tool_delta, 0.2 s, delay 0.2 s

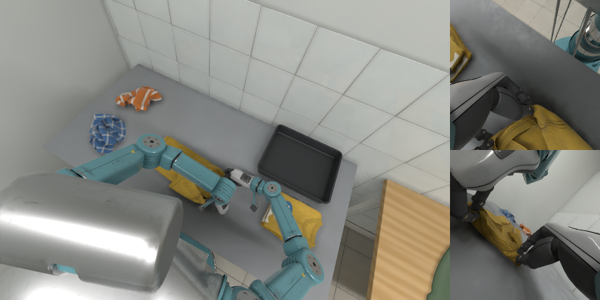R 74 878 334, -47 83 31, -69 -56 46, 0, tips 16 39 125, 22 53 126, 3 47 124. L -2 877 218, -54 76 36, -63 -65 43, 0, tips 15 -38 125, 21 -51 126, 3 -47 124. Base. Camera 1692, 6 88 47, 100 -7 0

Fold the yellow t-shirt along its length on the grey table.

R500497498519500500530t499485500i499517499m502522501 L500498498522500500531t500514500i500481500m502478501 B500500500
